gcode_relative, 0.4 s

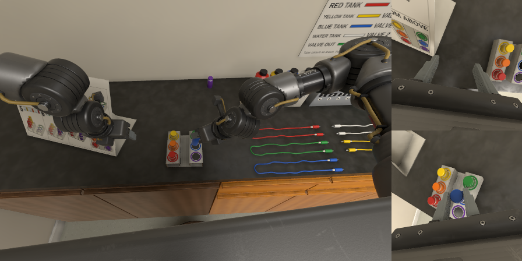R 455 -58 118, 41 47 -78, 47 -85 -26, 26. L 457 201 147, 34 -6 -94, -15 -99 0, 70. Base. Head -7 56. Camera 120 -9 643, 55 -7 -83, -12 -99 0

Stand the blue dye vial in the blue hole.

T1 G91 G1 X-0.6 Y-0.7 Z-9.5 A0.0 B-0.2 C0.0 S14.2
